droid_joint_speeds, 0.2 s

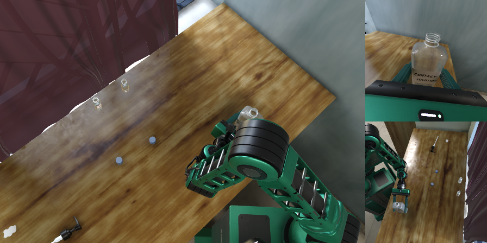R joints -68 38 5 135 69 22 -88, 648 130 90, 69 -58 -42, -64 -77 0, 76. Camera 144 405 1218, 40 -2 -92, 4 -100 4

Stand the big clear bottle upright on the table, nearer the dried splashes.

[0.00, 0.00, 0.00, 0.00, 0.00, 0.00, 0.00, 0.10]
